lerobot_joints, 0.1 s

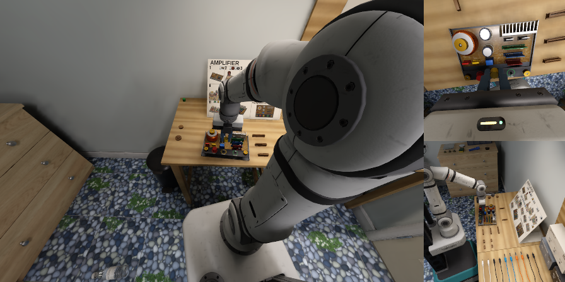R joints 4 -6 132 0 54 16, 375 -25 87, 0 0 -100, -35 -94 0, 18. Torso joints 305. Base. Head -14 50. Camera -2 132 552, 62 -15 -77, -24 -97 0
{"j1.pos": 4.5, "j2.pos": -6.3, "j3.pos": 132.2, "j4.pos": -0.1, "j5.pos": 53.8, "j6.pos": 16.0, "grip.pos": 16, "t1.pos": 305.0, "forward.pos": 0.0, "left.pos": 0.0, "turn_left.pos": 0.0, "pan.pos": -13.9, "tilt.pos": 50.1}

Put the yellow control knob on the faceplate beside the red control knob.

{"j1.pos": 2.4, "j2.pos": -8.7, "j3.pos": 136.9, "j4.pos": 0.1, "j5.pos": 52.0, "j6.pos": 17.9, "grip.pos": 8, "t1.pos": 305.0, "forward.pos": 0.0, "left.pos": 0.0, "turn_left.pos": 0.0, "pan.pos": -13.9, "tilt.pos": 50.1}
